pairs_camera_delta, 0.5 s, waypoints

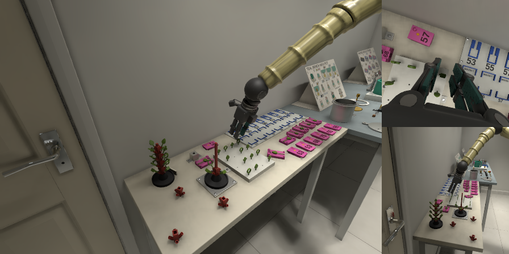R 217 21 841, -13 71 69, 82 -32 48, 30. Camera 506, -7 -89 -46

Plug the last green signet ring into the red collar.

position x=+2 y=+30 z=+15 rotation rx=+0.1 ry=+0.1 rz=-0.1
